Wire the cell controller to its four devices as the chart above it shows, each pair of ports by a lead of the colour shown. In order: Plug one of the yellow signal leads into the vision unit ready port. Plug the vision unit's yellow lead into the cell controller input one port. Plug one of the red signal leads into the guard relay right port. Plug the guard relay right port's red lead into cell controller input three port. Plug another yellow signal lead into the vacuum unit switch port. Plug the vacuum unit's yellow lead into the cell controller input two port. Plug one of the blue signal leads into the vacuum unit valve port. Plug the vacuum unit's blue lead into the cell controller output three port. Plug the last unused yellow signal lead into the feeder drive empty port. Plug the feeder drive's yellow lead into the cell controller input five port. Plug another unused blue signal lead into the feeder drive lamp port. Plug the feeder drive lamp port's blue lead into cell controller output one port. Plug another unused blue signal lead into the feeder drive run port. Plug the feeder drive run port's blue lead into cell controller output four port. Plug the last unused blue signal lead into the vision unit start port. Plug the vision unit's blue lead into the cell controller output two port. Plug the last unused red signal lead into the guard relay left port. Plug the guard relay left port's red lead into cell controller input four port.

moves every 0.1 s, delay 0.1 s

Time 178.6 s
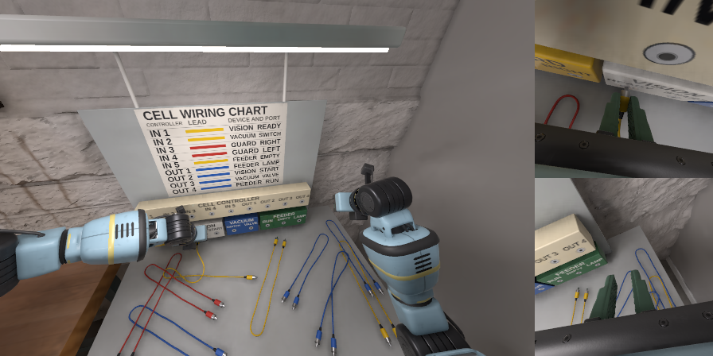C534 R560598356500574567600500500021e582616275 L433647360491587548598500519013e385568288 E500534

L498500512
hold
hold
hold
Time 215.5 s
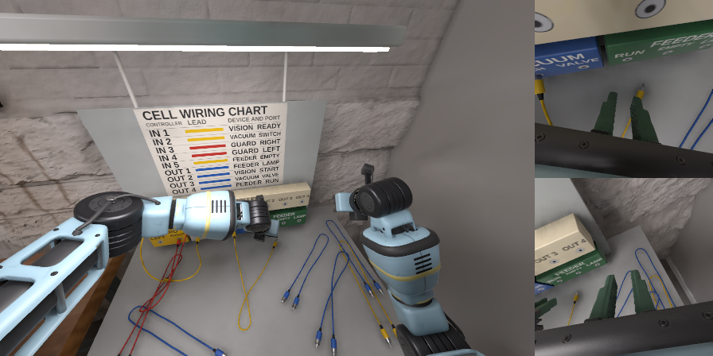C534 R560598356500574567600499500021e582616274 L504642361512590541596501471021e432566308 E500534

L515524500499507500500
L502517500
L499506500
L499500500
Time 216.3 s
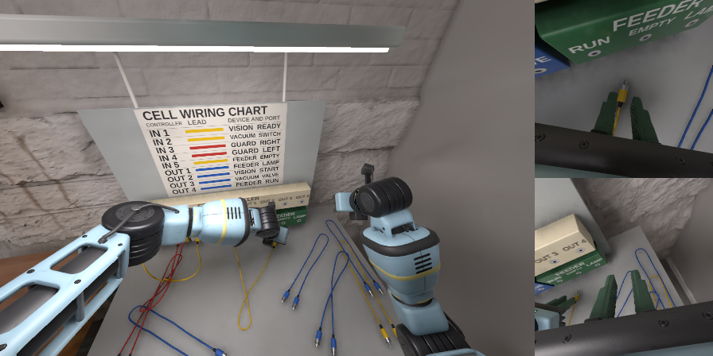C534 R560598356500574567600500500021e582616274 L508651362515591539593500464021e437571307 E500534

L502522505500501500500
L502517503
L500509501
hold
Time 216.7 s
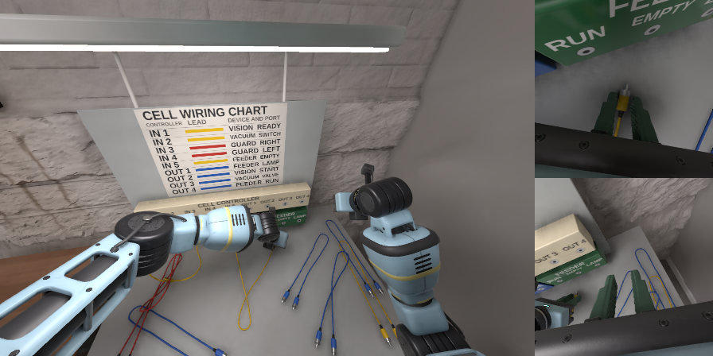C534 R560599356500574567600500500021e582616274 L509658363515591539593500464021e440576306 E500534

hold
L500500500500500500479
hold
hold
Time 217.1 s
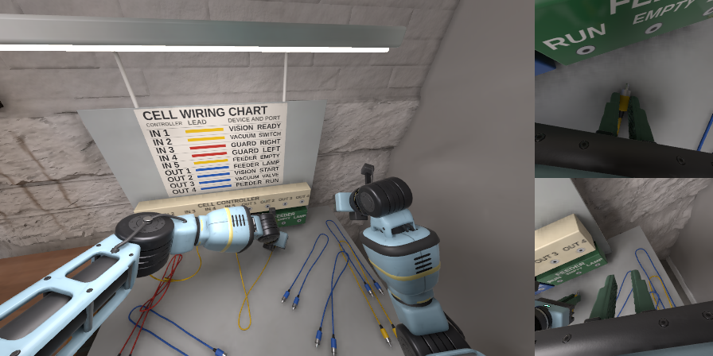C534 R560599356500574567600500500021e582616274 L509658363515591539593500464012e440576306 E500534

hold
L500500500
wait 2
L500489500e497491503
L500476500e493483505
L500458500500498500500e489474507
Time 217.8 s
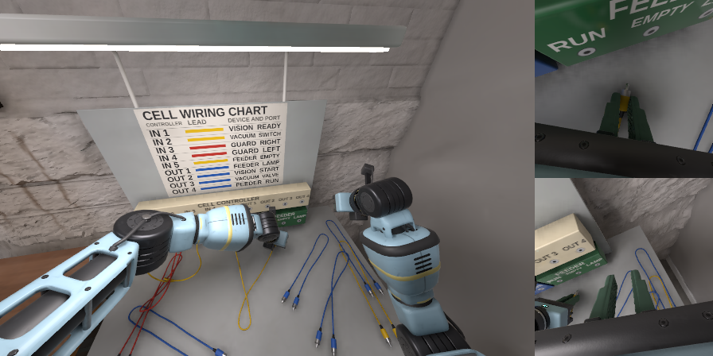C534 R560598356500574567600500500021e582616274 L509653363516590540593500463012e439573307 E500534

L499445499500497500500e487468507
L499438499500496500500e488464506
L497438499499494500500e489464505
L486444495499493500500e482467502
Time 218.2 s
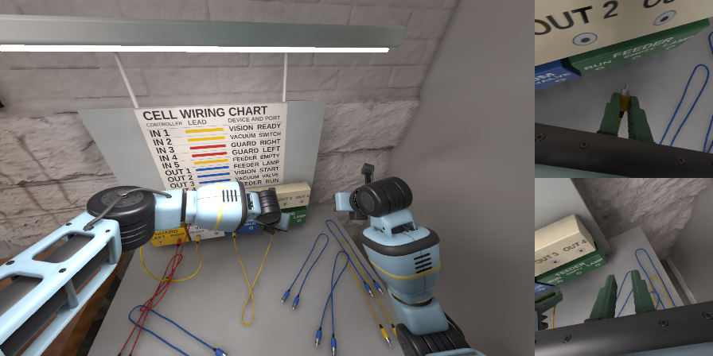C534 R560599356500574567600500500021e582616274 L508628363514590541595499470012e433558309 E500534

L471453493500492501500e471471499
L454470491500490500500e459479494
L442490487499488500500
L437498487499487500500
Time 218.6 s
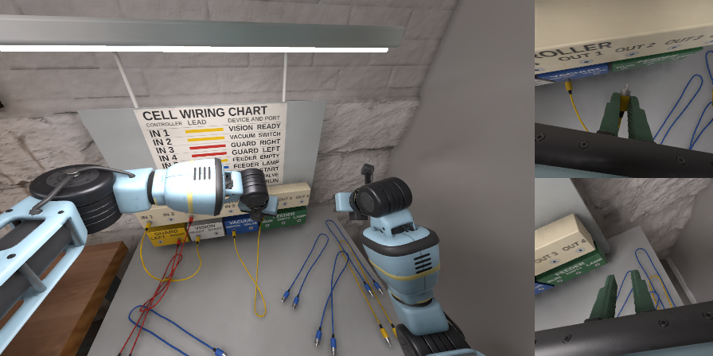C534 R560599356500574567600500500021e582616274 L490615359507590542599499484012e416549307 E500534

L436500486499487500500
L436501486500487501500e451496479
L437501486500488501500e454494476
L437500486499489500500e455497472
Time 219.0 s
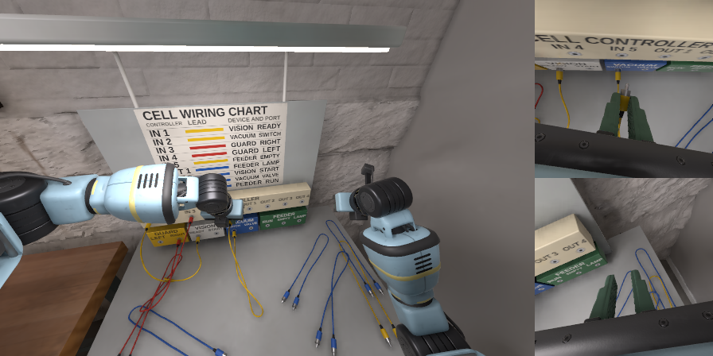C534 R560599356500574567600500500021e582616274 L463615352499590543600500502012e395548298 E500534

L437500486499490500500e455499467
L437501486500492500500e458499464
L438501487500493501500
L439504491500494501500
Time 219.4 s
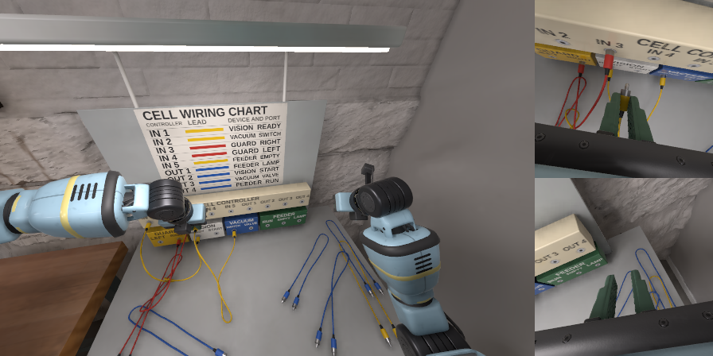C534 R560598356500574567600500500021e582616274 L436615346494591542599500515012e376548282 E500534

L443507497500496500500
L461511508
L481513516500499500500
L495509513
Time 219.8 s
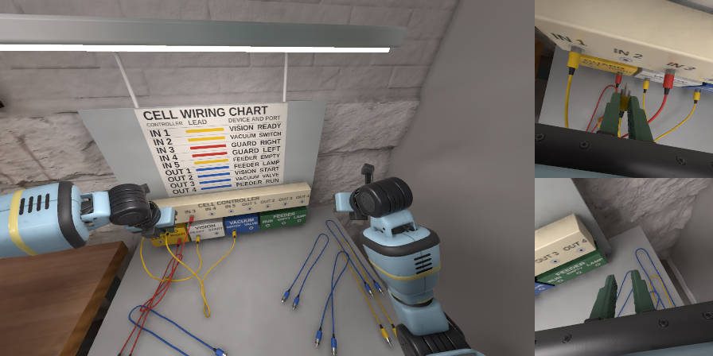C534 R560598356500574567600500500021e582616274 L419619348493591542598499519012e370550273 E500534

hold
hold
hold
hold
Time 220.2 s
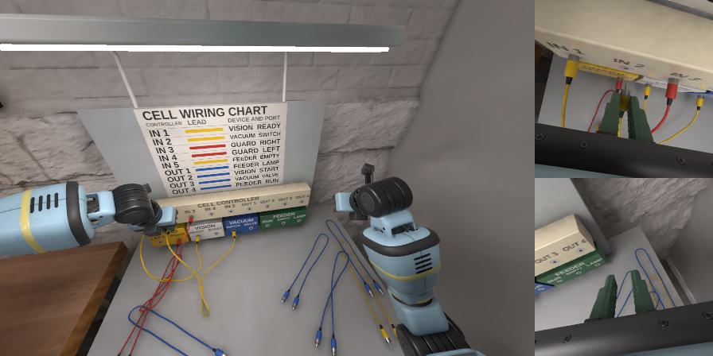C534 R560598356500574567600500500021e582616274 L418620350492591542598500519012e370550274 E500534

L496500507e502497502
L492500514501500500500e502497503
L493500515502500500500e503498505
L496502513e504501506
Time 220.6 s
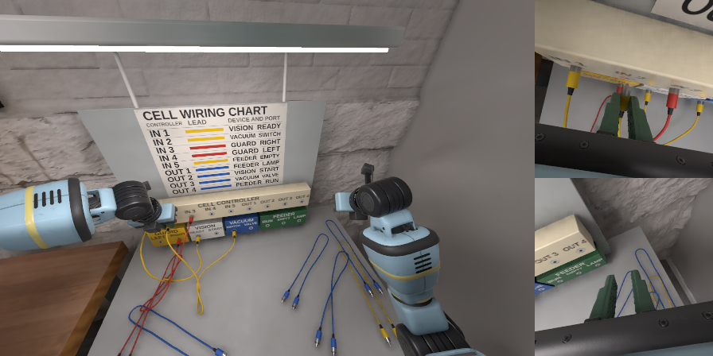C534 R560599356500574567600500500021e582616274 L416620354492590543598500519012e371549275 E500534

L498499513
L497499513
L497499512
hold
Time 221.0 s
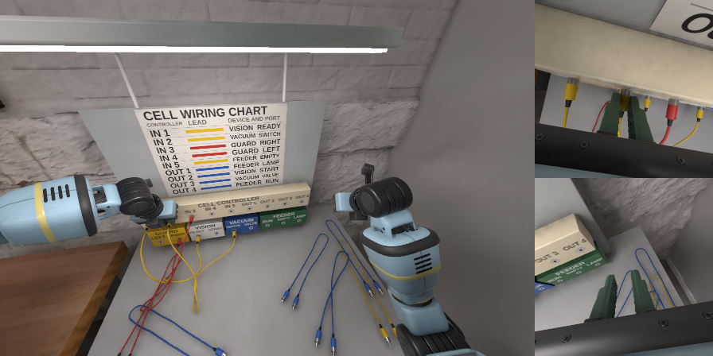C534 R560598356500574567600500500021e582616275 L415620357492591541598500519012e372550277 E500534

hold
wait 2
R506511496 L499500504501500500514
R512522489500498500500 L500498499500500500500
R513527485499488501500 L503491492
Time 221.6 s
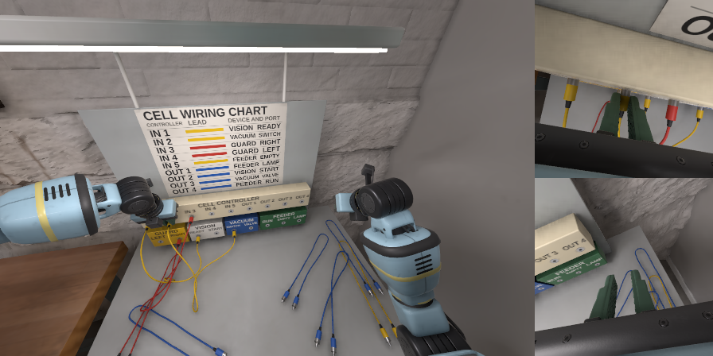C534 R562601354500574567600500501021e584619269 L415620357493591541598499519023e372549277 E500534

R512526483499476501500 L509480486502501500500
R510522484499471500500 L523471488507504501500
R506518486498470499500 L538468495513508502500
R504515489498469499500 L545469502518511503500e507492508
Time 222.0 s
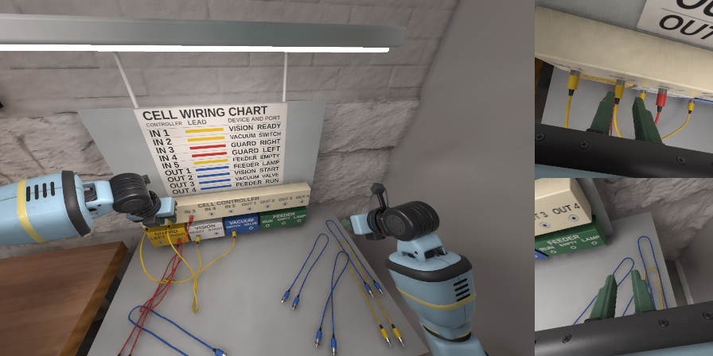C534 R566612348478576561594500535021e597621258 L422610353494588548599499515026e371547275 E500534

R503513491498469500500 L545473506519511502495
R503511490498469500500 L538479505513508501500
R502511490499469499500 L528487502505504500500
R502509491499469499500 L515492501
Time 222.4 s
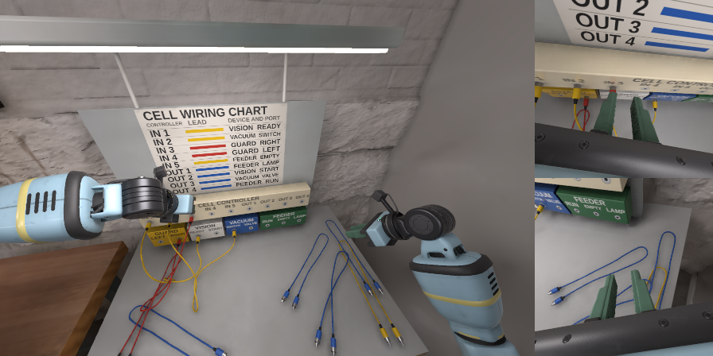C534 R567618343454578543568500573021e606616256 L440600355499575566600500501021e375545281 E500534

R502508490499469499500 L504497500501500500500
R502508490499469498500
R502508490500469498500 L499501500
R503508491500469498500e515480515
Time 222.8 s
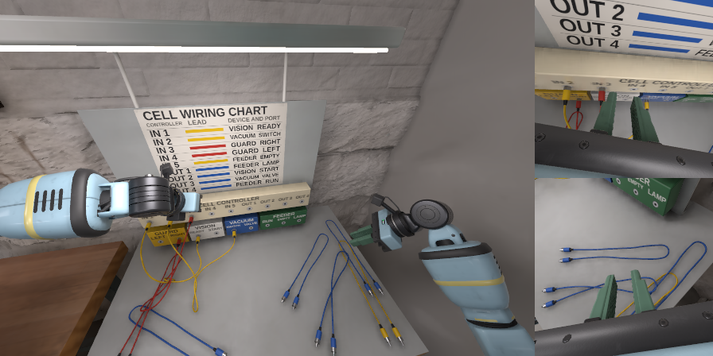C534 R568622339442580517528500596021e611610262 L442598355499574567600500501021e376545281 E500534

R504508491500469498500e520474516
R506507491501470498500e519472517
R506507491501470498500e512474517
R506508491501469498500e508474519
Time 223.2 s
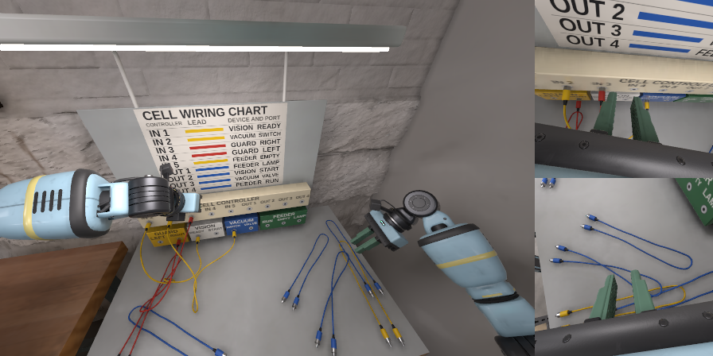C534 R570625335443581490482500598021e618599268 L442598354499574567600500501021e376545281 E500534

R506508491501469498500e507473520
R507509491501469497500e505474519
R507508492502470498500e502476518
R508508492502470498500e500477517
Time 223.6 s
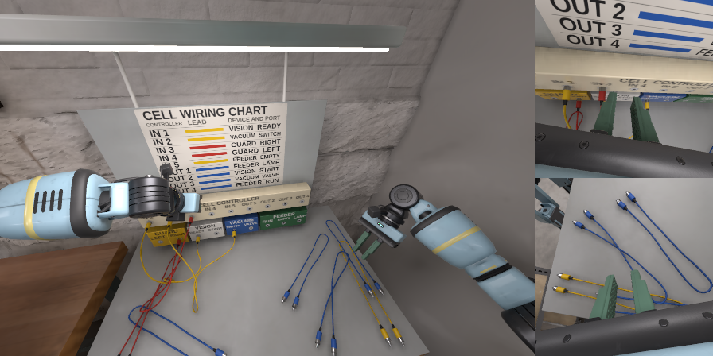C534 R573629331456583466440500580021e620587277 L442599355499574567600500501021e376545281 E500534

R509510492502469498500e498478517
R509511492502469498500e497483515
R509511493502469499500e496486513
R510514492502469499500e495491510
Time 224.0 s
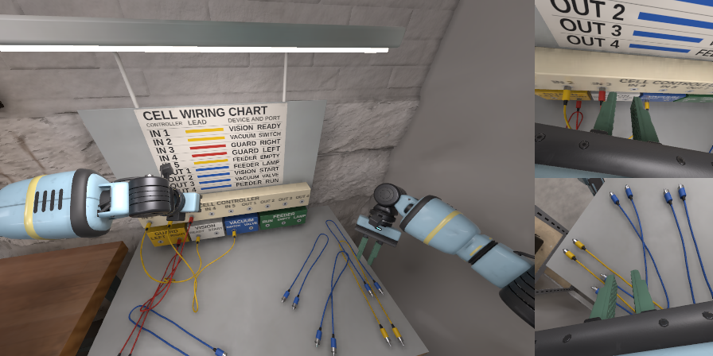C534 R577633327476585452411500545021e619580283 L442599355499574567600500501021e376545281 E500534

R511516493503469499500e496491508
R510522493502469499500e495496506
R510526494502471499500
R506526496502479500500
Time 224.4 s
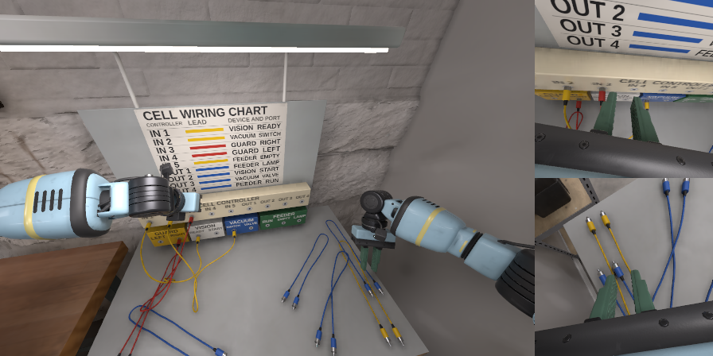C534 R582641324500586449400500500021e617579286 L442599355499574567600500501021e376545281 E500534

R503522499501489500500
R501514499500495500500
R500505500
hold
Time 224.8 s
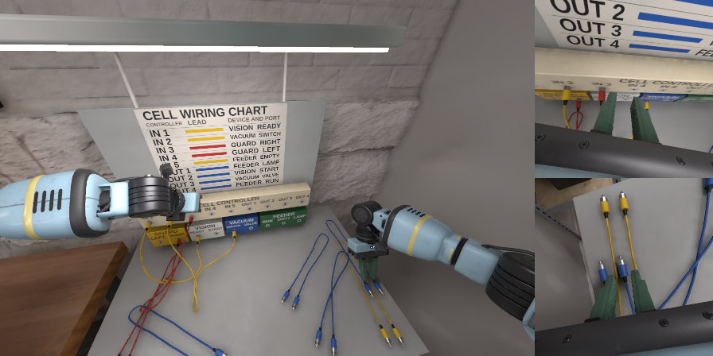C534 R583649323508586450401500484021e615581286 L442598355499574567600500501021e376545281 E500534

hold
R502509492501499500500
R505518485501498500500
R504520487
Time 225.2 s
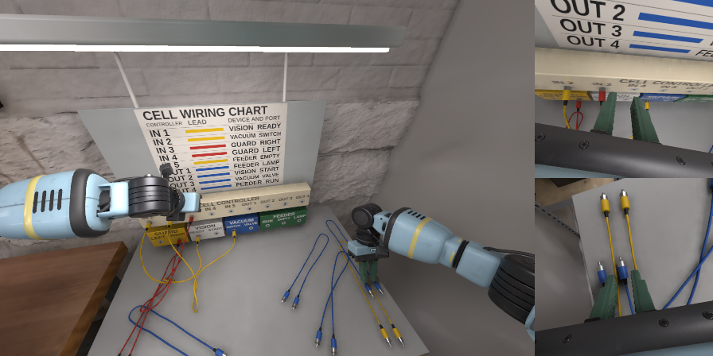C534 R585653320509587451402500483021e617582284 L442599355499574567600500501021e376545281 E500534

R501515495
R500509499
hold
hold
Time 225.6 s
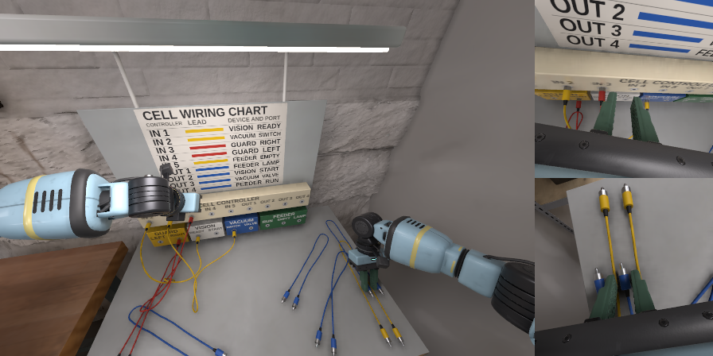C534 R585657319509587451402500482021e617584283 L442598355499574567600500501021e376545281 E500534

R500501500500500500479
hold
hold
hold
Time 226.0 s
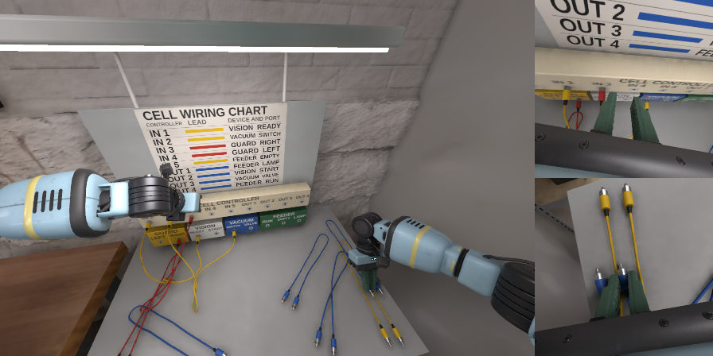C534 R585657319509587451402501482013e616584283 L442598355499574567600500501021e376545281 E500534

hold
hold
hold
hold
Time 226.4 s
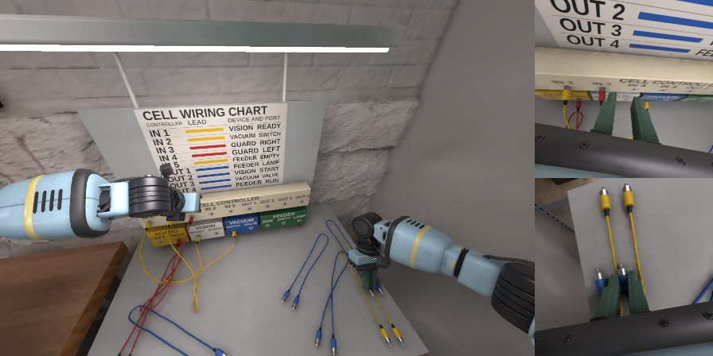C534 R585657319509587451402501482013e616584283 L442598355499574567600500501021e376545281 E500534

hold
R498490500
R493480501500502500500
R475476504500510499500
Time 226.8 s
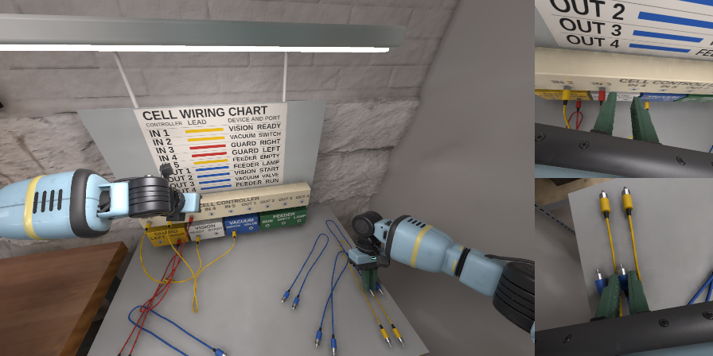C534 R584653319509587451401501483013e617582283 L442598355499574567600500501021e376545281 E500534

R455479506500518499500
R446486508500524498500e481503514
R446493508499528498500e481505513
R452498508499530498500
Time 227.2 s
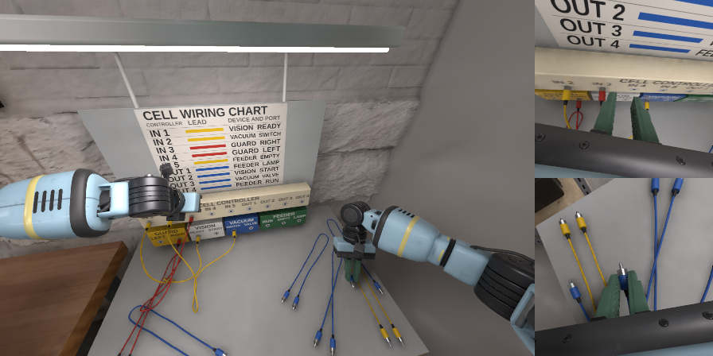C534 R563647322495587451401504517013e610584288 L442598355499574567600500501021e376545281 E500534

R458499507499531498500
R462497507500531498500
R466499506499531498500
R469500506498531498500
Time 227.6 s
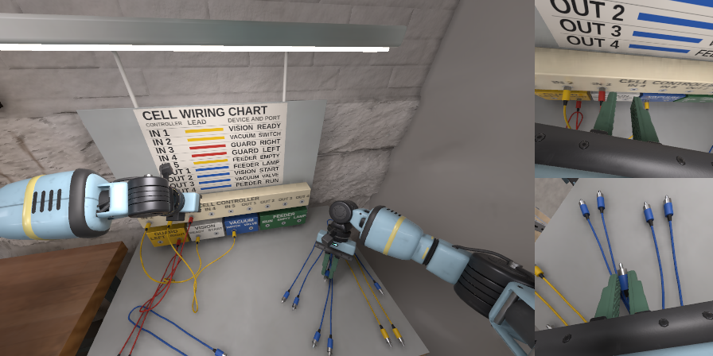C534 R546646325477587457419508559013e606587289 L442598354499574567600500501021e376545281 E500534

R470499507498531498500
R471498506498531498500
R473498506498531498500e500503497
R474499506497531499500
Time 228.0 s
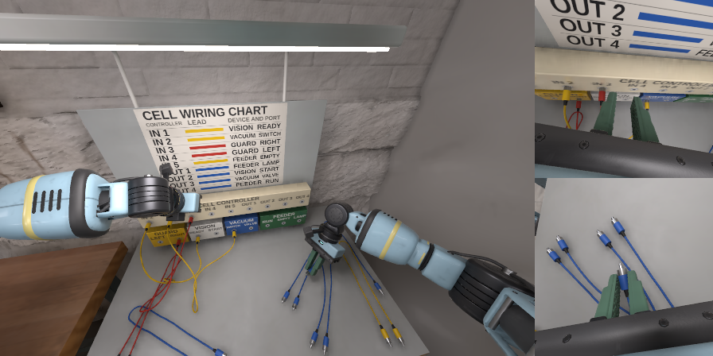C534 R533646327463587468455513588013e605590288 L442598355499574567600500501021e376545281 E500534

R475499507497531499500
R475500507497531500500
R475498507498531500500
R475498507497531500500
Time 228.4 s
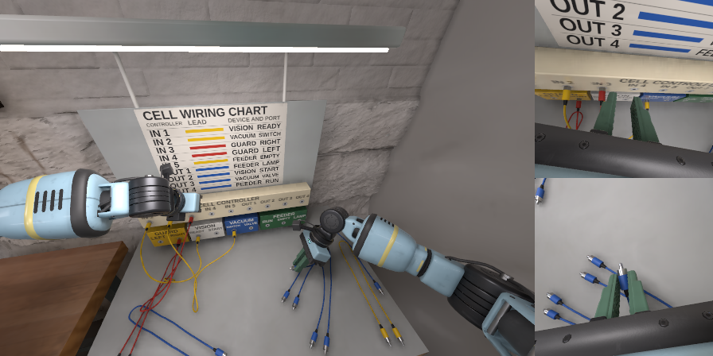C534 R522645330453587485499516599013e605593286 L442599355499574567600500501021e376545281 E500534

R475499507497530500500
R474499507497531501500
R473498508497531501500
R472499508497531501500
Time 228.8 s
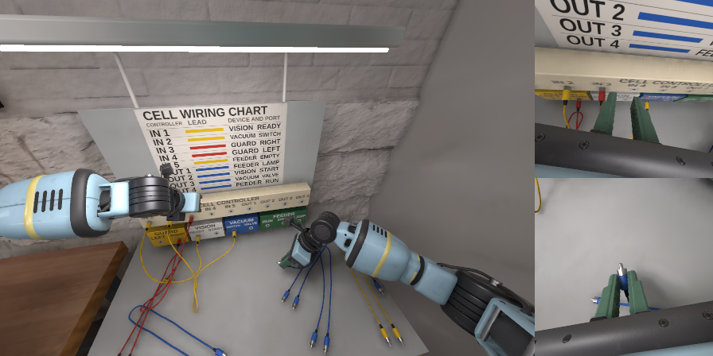C534 R511645334450586504543521588013e601597286 L442599355499574567600500501021e376545281 E500534

R471499508497531502500
R469498508497531502500
R466498510497531502500
R464500517498530502500
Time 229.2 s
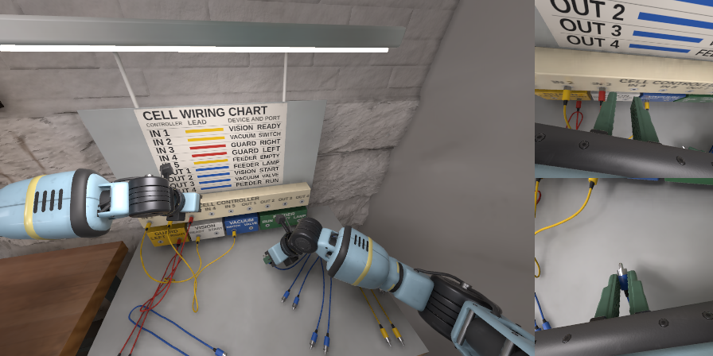C534 R497644337454586523577525559013e589603287 L442598355499574567600500501021e376545281 E500534

R465503527498529502500e454507508
R474506541499527502500e455500511
R485508551499523502500
R493506545499515501500
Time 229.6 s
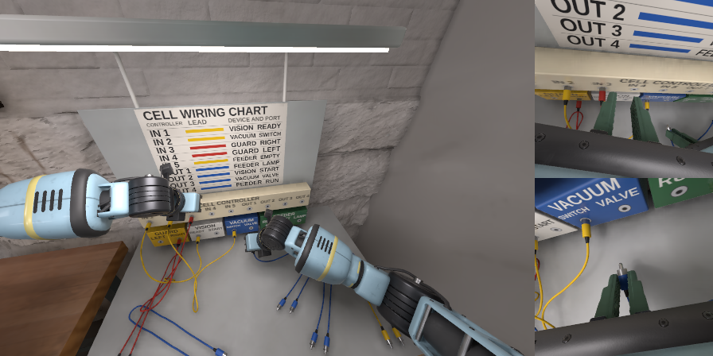C534 R486646354463585537593529525013e570603291 L442599355499574567600500501021e376545281 E500534

R496502533500507501500
R498500517
R500500505
hold
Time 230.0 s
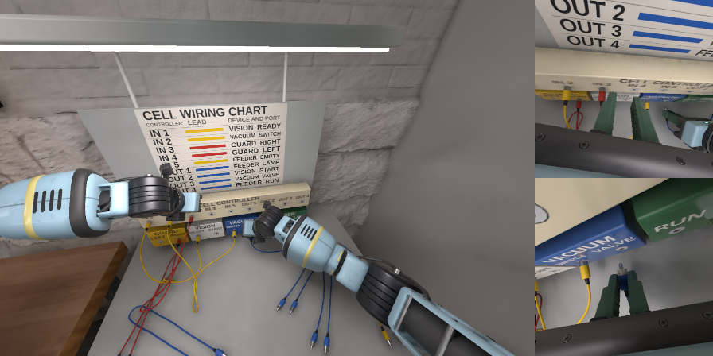C534 R484646363465585540594530519013e564601293 L442598355499574567600500501021e376545281 E500534

hold
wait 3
R501500501
R502499507501501500500
R503499513
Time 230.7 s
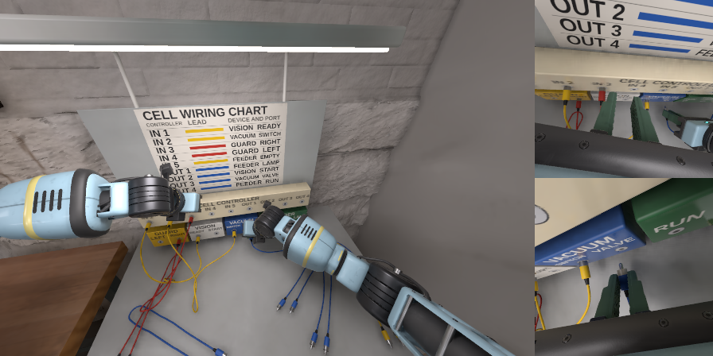C534 R484646363465585540594530519013e563601293 L442598355499574567600500501021e376545281 E500534

R501499514
R499499513
R498500512
R498500512501500500500
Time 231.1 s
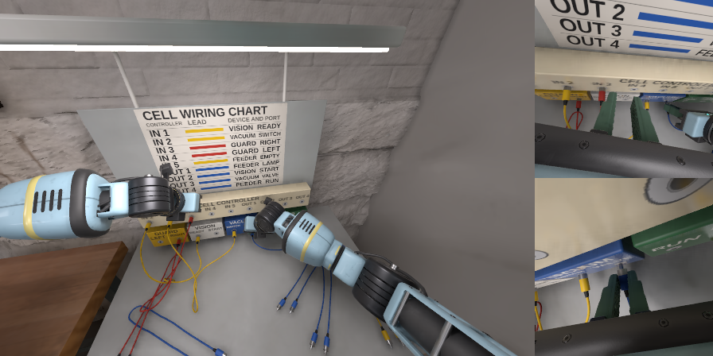C534 R485646369465585540594530518013e560598295 L442598355499574567600500501021e376545281 E500534

R498500510
hold
hold
R500500506
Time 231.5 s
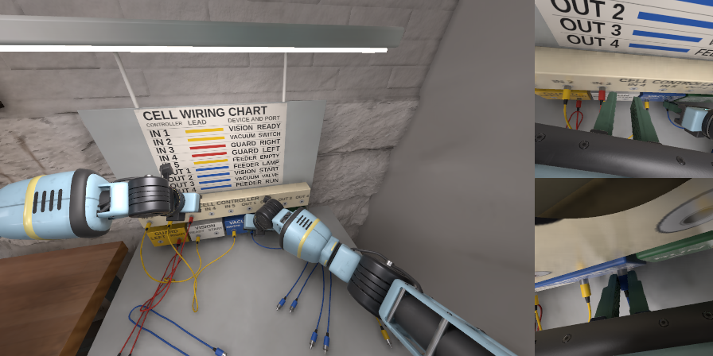C534 R484646370466585540594529518013e559597296 L442598355499574567600500501021e376545282 E500534

R500500506502500500514
R500500504501500500500
R501500497499500500500
R505492489
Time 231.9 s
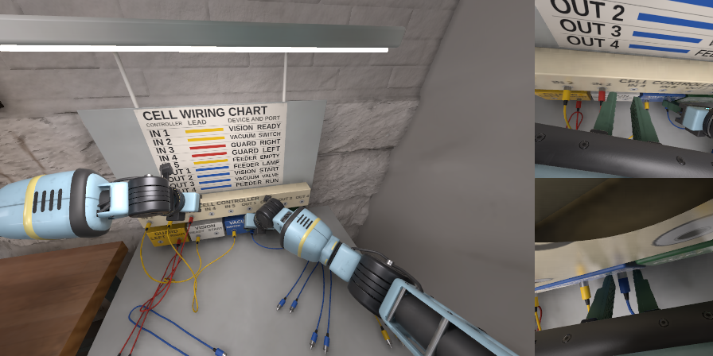C534 R484646370465585540594529519027e559597296 L442598355499574567600500501021e376545281 E500534

R514484484500499499500
R531484480500491499500e544503496
R546488477500483498500e558500493
R552494478500476498500
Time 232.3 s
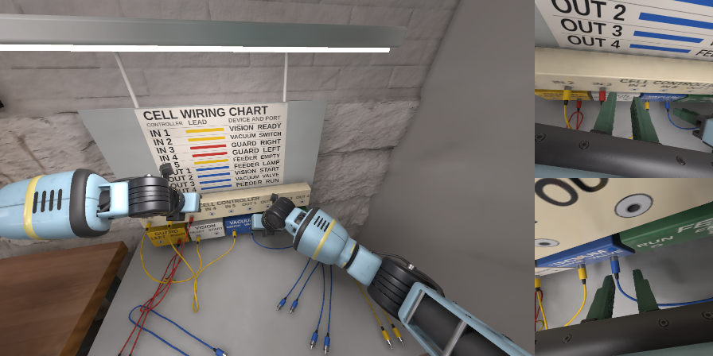C534 R497640362462586536591527530027e577599294 L442598355499574567600500501021e376545281 E500534

R548498481501472498494
R542500483501470497500
R536500484501468497500
R532499486502468498500
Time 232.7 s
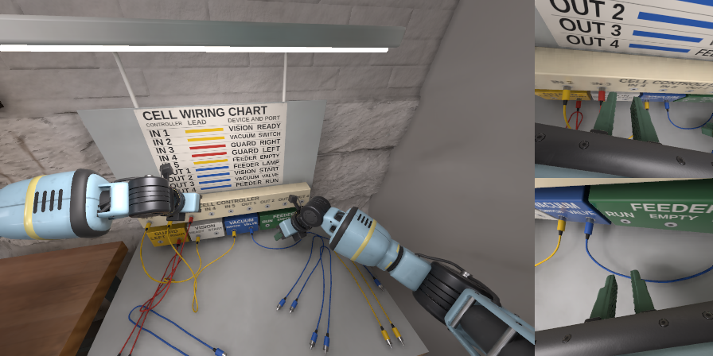C534 R515639354454587518571523567021e595595290 L442599355499574567600500501021e376545281 E500534

R530500487502469498500
R528500488502469498500
R526500488502468498500
R525500489502468498500
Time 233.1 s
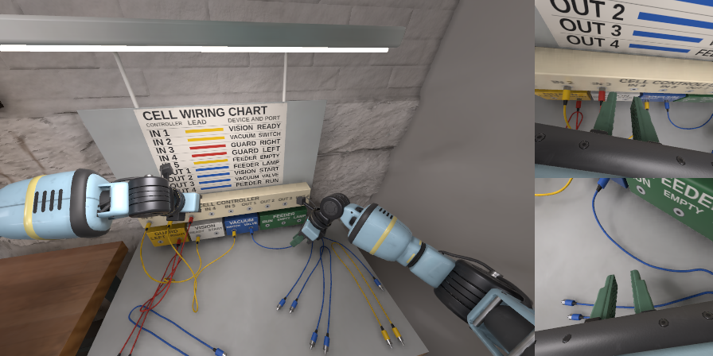C534 R528639349452588499533519592021e602592289 L442598355499574567600500501021e376545281 E500534

R524501489503469498500
R525501490503469499500
R525500490503469499500
R524500490503469500500
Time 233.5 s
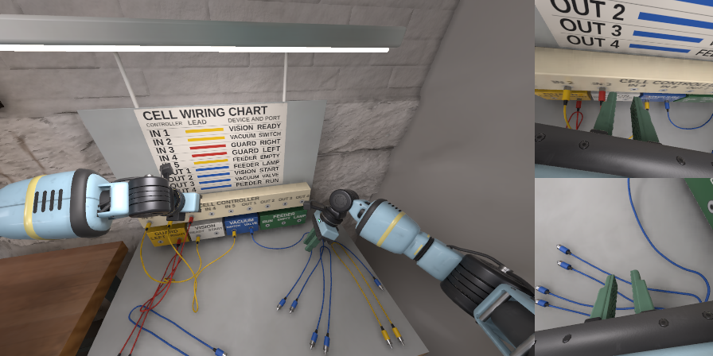C534 R538639345458589481488515598021e603588290 L442598355499574567600500501021e376545281 E500534

R524500490503469500500
R524500490503468500500
R525500490503468501500
R526500490503469501500e505490503
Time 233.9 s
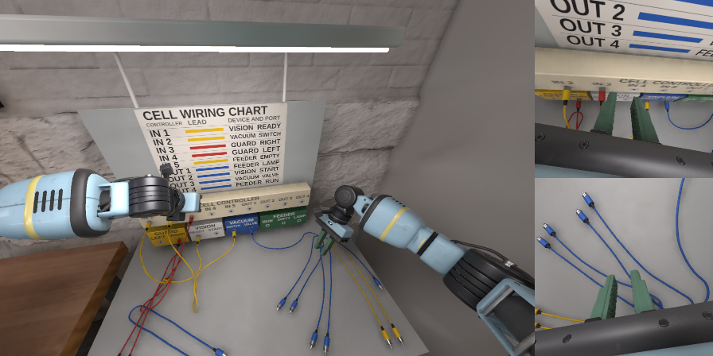C534 R549639340469589468444511582021e604586292 L442598355499574567600500501021e376545281 E500534

R527500490503469501500
R529500490502469501500
R530500490502469502500
R533500490502469502500
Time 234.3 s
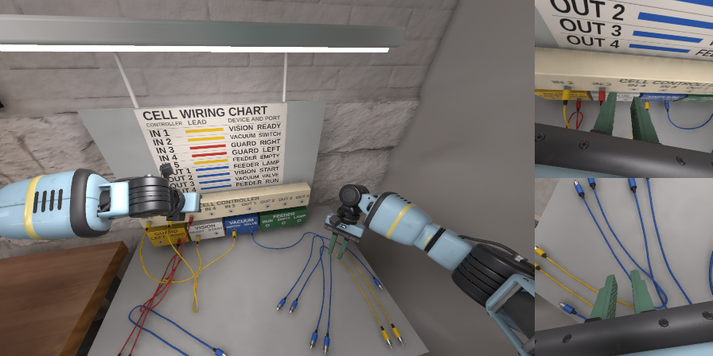C534 R561639336484590460413506549021e607582291 L442599355499574567600500501021e376545281 E500534

R536499489502469502500
R540499488501469502500
R545501486501470502500
R550507485501472502500
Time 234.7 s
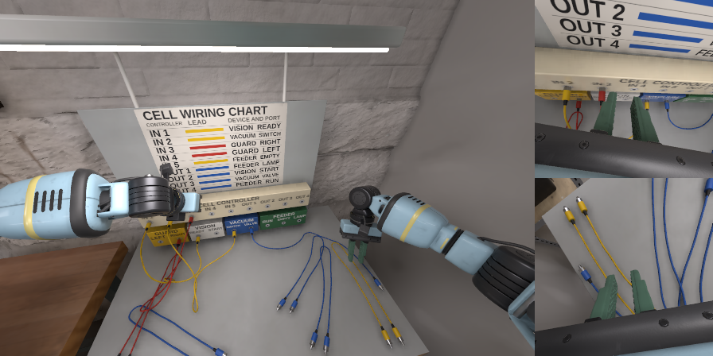C534 R579639331500591458400502505021e615579287 L442599355499574567600500501021e376545281 E500534

R550515485500476502500
R533522490500484501500
R514524496500491501500
R502516500
